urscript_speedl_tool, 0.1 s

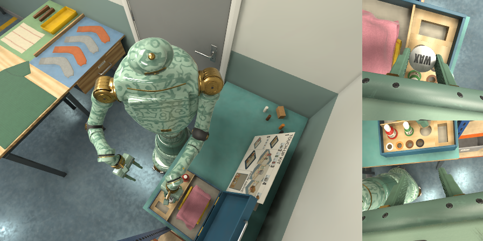R -299 1070 216, 48 85 -23, -43 0 -90, 60. L -129 1179 102, -18 93 -31, -84 2 54, 47. Base. Camera 1288, -5 90 44, 100 6 0

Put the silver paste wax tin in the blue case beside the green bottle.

speedl(in_tool([0.000, 0.000, 0.000, 0.00, 0.00, 0.00]), a=5) # right
rq_move(115) # right
speedl(in_tool([-0.042, -0.005, 0.080, 0.00, 0.00, 0.00]), a=5) # left
rq_move(152) # left
set_base([0.000, 0.000, 0.00])
